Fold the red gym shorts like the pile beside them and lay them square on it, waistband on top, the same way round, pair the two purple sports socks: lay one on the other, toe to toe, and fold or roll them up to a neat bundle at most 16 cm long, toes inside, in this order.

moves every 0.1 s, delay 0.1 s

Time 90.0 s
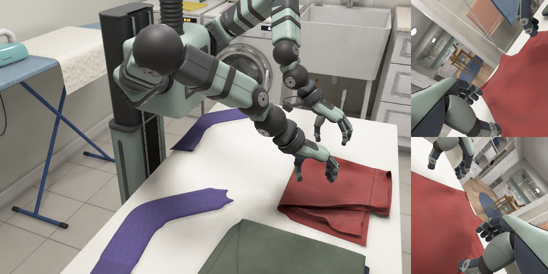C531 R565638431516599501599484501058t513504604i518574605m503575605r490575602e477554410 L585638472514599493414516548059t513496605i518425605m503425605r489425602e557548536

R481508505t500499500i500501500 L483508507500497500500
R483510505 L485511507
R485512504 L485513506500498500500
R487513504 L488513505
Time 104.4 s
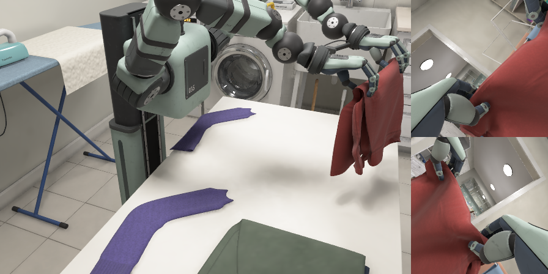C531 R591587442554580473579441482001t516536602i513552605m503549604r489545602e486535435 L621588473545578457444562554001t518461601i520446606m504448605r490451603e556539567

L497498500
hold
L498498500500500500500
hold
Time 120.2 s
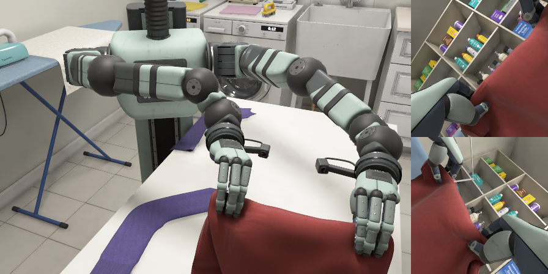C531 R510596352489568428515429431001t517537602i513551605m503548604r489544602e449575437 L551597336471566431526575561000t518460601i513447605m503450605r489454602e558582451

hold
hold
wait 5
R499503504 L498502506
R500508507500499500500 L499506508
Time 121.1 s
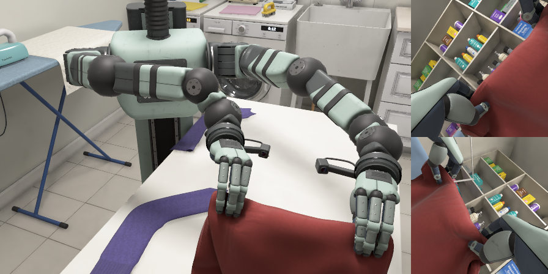C531 R510596352489568428515429431001t517537602i513551605m503548604r489544602e449575437 L551597336471566431526575561000t518460601i513447605m503450605r489454602e558582451

R501510508 L501508509
R501510508501499499500 L502509509500500499500
R501511509 L501510509
R501512510501499500500 L501510510
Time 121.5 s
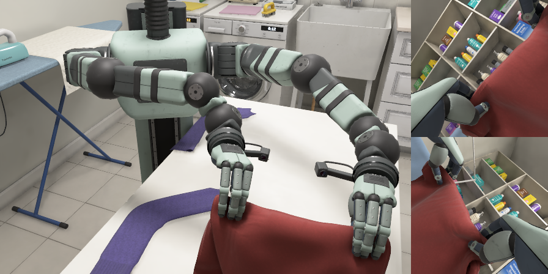C531 R512601355491569428516430431001t517537602i513551605m503548604r489544602e448577436 L552601338471566431527575561000t518460601i513447605m503450605r489454602e562580454

R501512510 L501511511501500499500
R502512510500498500500 L502511511
R502512511501498499500 L502512512
R502513512 L502512512501500500500
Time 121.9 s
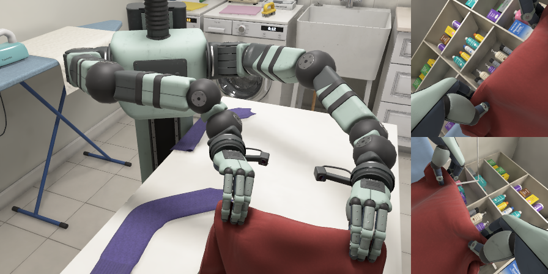C531 R513606358492569428517430431001t517537602i513551605m503548604r489544602e447579435 L553606342472567432527574562000t518460601i513447605m503450605r489454602e564580456

R503513513501499499500 L503512513
R503513514501499500500 L504513514501500499500
R503513514502499500500 L503513514501501499500
R504514514502499499500 L504513514502501499500
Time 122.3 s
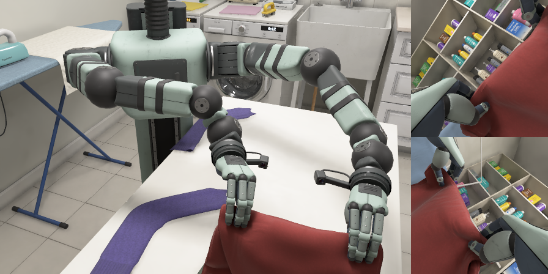C531 R515612363494571429518431430001t517537602i513551605m503548604r489544602e447582435 L555613347472568433528573563000t518460601i513447605m503450605r489454602e568579459

R504513514501499499500 L504513515
R504514515501499499500 L504513515501500499500
R504513516501498500500 L504513516501500499500
R504513516 L504513516502500499500
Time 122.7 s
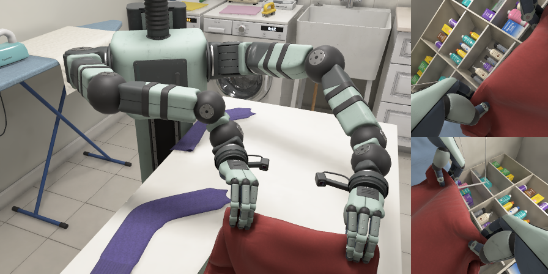C531 R518618369496572431519433429001t517537602i513551605m503548604r489544602e448585434 L557619353473570434529571564000t518460601i513447605m503450605r489454602e572578463

R504514515501499499500 L505513515
R504514515502499499500 L505513515501500500500
R504514515 L505514515501500500500
R505513516501499500500 L504513515502500499500
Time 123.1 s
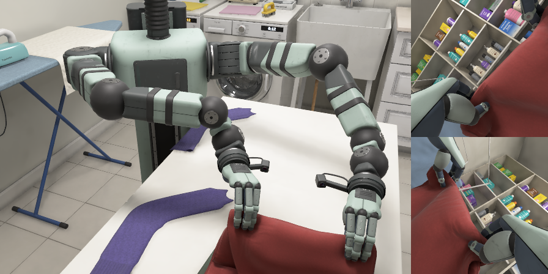C531 R520625375498573432520434428001t517537602i513551605m503548604r489544602e449589435 L560625359473571435529570565000t518460601i513447605m503450605r489454602e575579466

R504513516502498499500 L504513515502500499500
R503512515 L504512515502500499500
R503513514502499499500e502512501 L504512514502500499500
R504513513502499499500 L504512514
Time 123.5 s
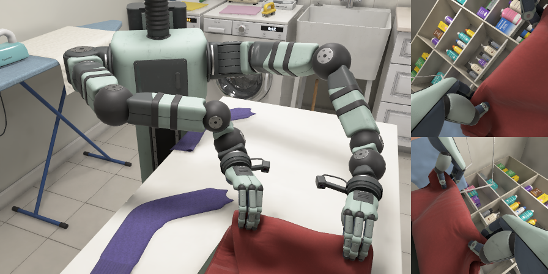C531 R522630381500575434521435427000t517537602i513551605m503548604r489544602e450594435 L562631365474574437529568567000t518460601i513447605m503450605r489454602e577579469

R504512513502499499500 L504512513502501499500e506507506
R504511513502499500500 L504512513
R504511514502498500500 L504510513502500499500
R503510513m501492497 L503510513
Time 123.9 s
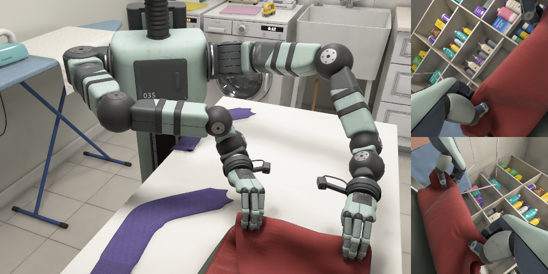C531 R525636386501577436522438425001t517537602i513551605m503548604r489544602e451598436 L564636370474575439531566569000t518460601i513447605m503450605r489454602e580580472

R502510512502499499500 L503509512502500499500
R502509511502499499500 L503510511
R502508510 L503508510
R502508510501499500500i503479491 L502508510501500500500
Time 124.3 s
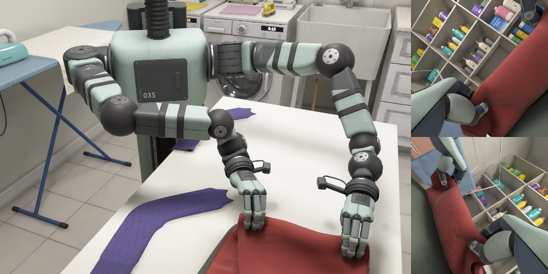C531 R526640390503578438523439424000t517536602i513551605m503548604r489544602e452601437 L566641374475577441531564570000t518460601i513447605m503450605r489454602e581581474

R502508510502498500500 L502507510502500499500
R502506509t499525486r500499500 L502506509
R501504505i497479491m500492496
Rt496526486 L500501503
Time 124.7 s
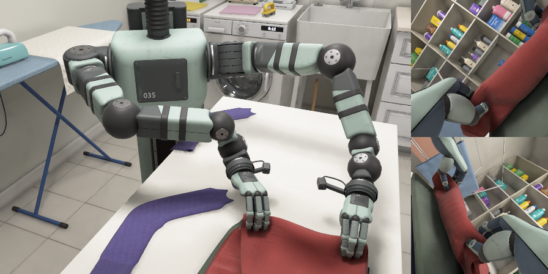C531 R528644394504579439524440424001t522535602i521551606m504548605r489544602e453602437 L567644378476578442532563571000t518460601i513447605m503450605r489453602e582582475

R499499501m500492496
Ri500478491 L499499501
hold
Rr500499500
Ri500477490 L499499500
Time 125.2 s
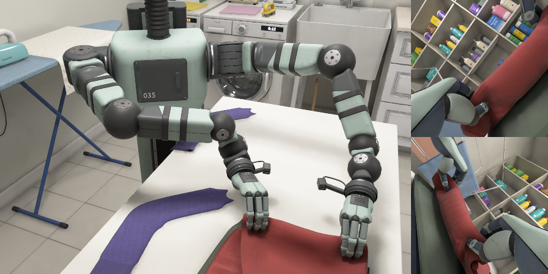C531 R528644394504579439524440424000t520537602i516552606m503546604r489543602e453602437 L568644378476578442532563571000t518460601i513447605m503450605r489453602e582582475

R499499500t497525485 L500499499
hold
Rt497526485m501492496
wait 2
R499502503 L499501502
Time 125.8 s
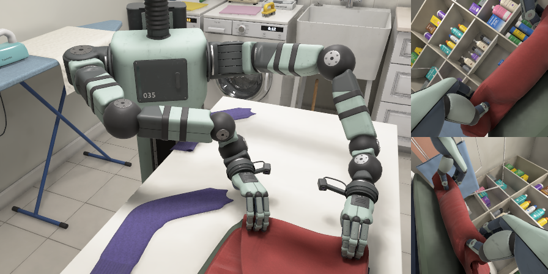C531 R528644393504579439524440424000t521536602i518551606m504546604r489543602e453602437 L568644377476578442532563571000t518460601i513447605m503450605r489453602e582582474

R500504505 L499504504
R500505506 L500505505
R499505505 L500505505
R499505505 L499505505
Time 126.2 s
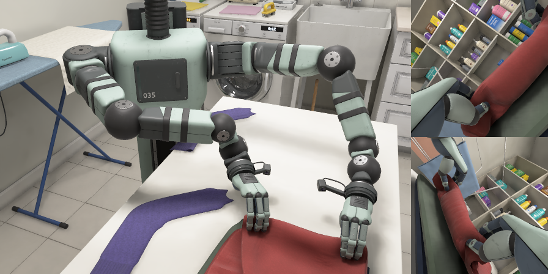C531 R528646395504579439524440424000t521536602i518551606m504546604r489543602e453603438 L568646378476578442532563571000t518460601i513447605m503450605r489453602e582583475

R499505505 L499505505
R499505506 L499505505
R500504505 L499505504
Rt495518491i498483493m499495497r500502500 L499502502t498486493i504517494m500506497r500499500
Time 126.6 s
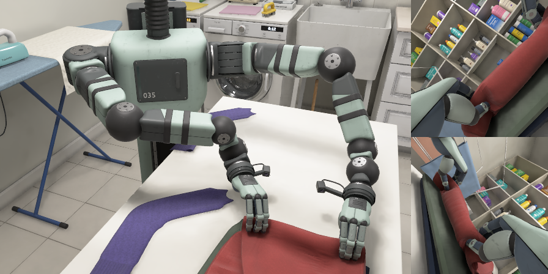C531 R528648397504579439524440424000t521536602i518551606m504546604r489543602e454605439 L568648380476578442532563571000t518460601i513447605m503450605r489453603e583584475

R500499500t493505498i499491497m499499499r500505500 L498499500t496501500i504509498m500502499r500497500
R499497499t492491502i500501499m499506501r500509500 L498497499t495514503i503500499m500495500r500493499
R499497498t492493502i501498499m500503501r500506500 L497497498t493512503i502502499m500499500r500496499
R499497498t491490501i501501499m500506500r500506500 L497496498t494514503i501497500m500495501r500495500
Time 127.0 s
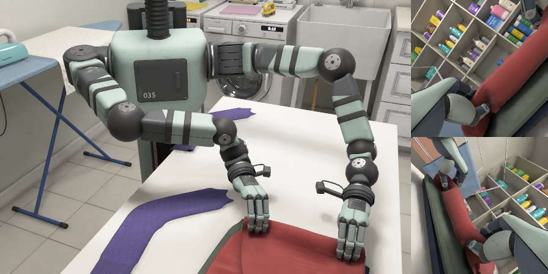C531 R529648396504579439524440424007t517531604i517552606m503550605r489549602e454604439 L568649380476578442531563571008t516469603i517448605m503448605r489448602e582584475

R499497498t494494500i501500500m500502500r500502500 L497496498t496509502i501498501m500498501
R499497498t496492500i500504500m500504500r500505500 L498496499t497511500i501494500m500495500r500495500
R500497499t498495500i500502500m500501500r500502500 L498497499t498505500i500499500m500499500r500499500
R500497499t499493500i500504500m500504500r500505500 L498497499t500504499i500497500m500497500r500497500
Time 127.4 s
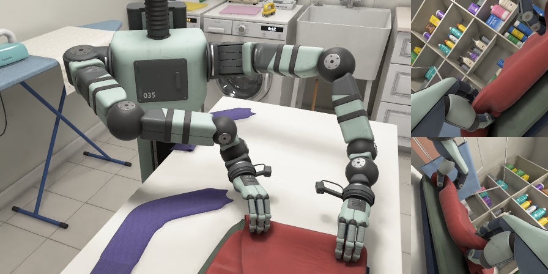C531 R529647395504580439524440423019t510522605i518554605m503554605r489554602e454603439 L567648379476578442532562571025t511481605i518444605m503444605r489444602e582584474

R500497499t500497500i500502500m500502500r500502500 L498497499t502498499
R499497498t501495499i500505500m500505500r500505500 L498496498t502500500i500495500m500495500r500495500
R499497500t501492499i500507500m500507500r500507500 L498496499t501504500i500493500m500493500r500492500
R499497506t501490499i500509500m500509500r500509500 L501496506t501505500i500493500m500493500
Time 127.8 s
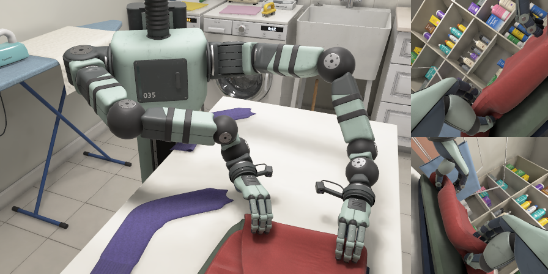C531 R529646394504579439524440423026t510518604i518557605m503557605r489557602e455603439 L567647378476578442532563571028t512482604i518442605m503442605r489441602e582583474

R498497514t502494500 L504497514t501505500r500495500
R498497519t502500501 L506497518t501502500
R498497519t501503501 L506497518t500501500
R499497518 L506497518
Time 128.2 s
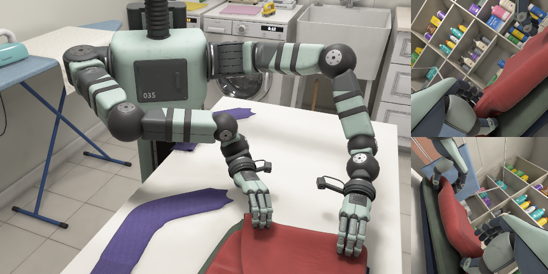C531 R529645400504579439524440424043t512510604i518565605m503565605r489566602e454607439 L569646383476578442531563571040t513487605i518435605m503435605r489434602e584581479

R499497518t500502500e498515503 L505497518
R498497519500500499500e496517503 L506497518
R497497518e498516504 L506497517
R498498518 L505497517
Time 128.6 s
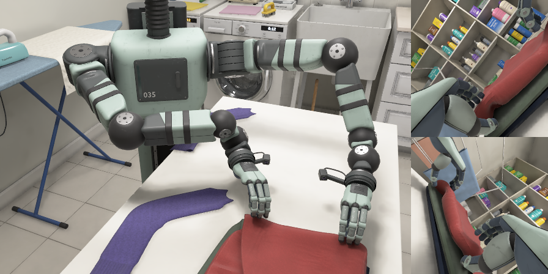C531 R529645407505580440524440423040t513513604i518566605m503566605r489566602e453614441 L572645390476578442531563571040t513487605i518435605m503435605r489434602e587580485

R498498517 L505497516
R498498511 L503498511
hold
R499499501
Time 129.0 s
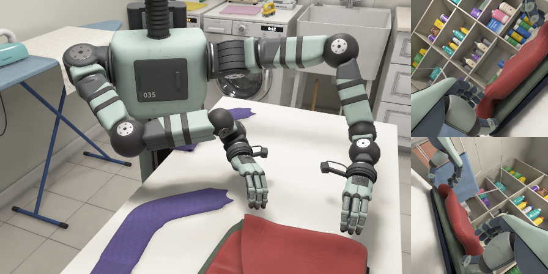C531 R529644412505579439524440423040t513513604i518566605m503566605r489566602e454618443 L574645395476578442531563571040t513487605i518435605m503435605r489434602e588579488

hold
hold
hold
R497495501502499500500 L499495502502499499500i500499500m500499500
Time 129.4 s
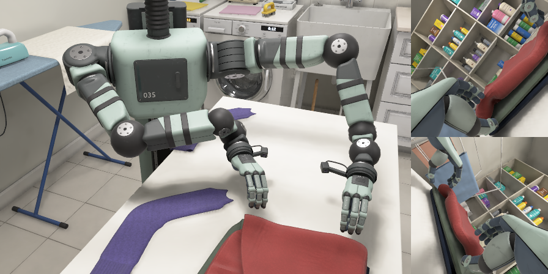C531 R529644412505579439524440423040t513513604i518566605m503566605r489566602e454618443 L574645395476578442531563571040t513487605i518435605m503435605r489434602e588579488

R495491501503498499500t500499500i500501500m500501500r500501500 L498490502504498499500r500499500
R493488501504497498500 L496486501504498499500
R492487500505497498500r500502500e488505495 L496486502504498498500t500501500i499499500m500499500r500499500e498486506
R493486500505497498500t500499500e488506495 L496486502505498498500
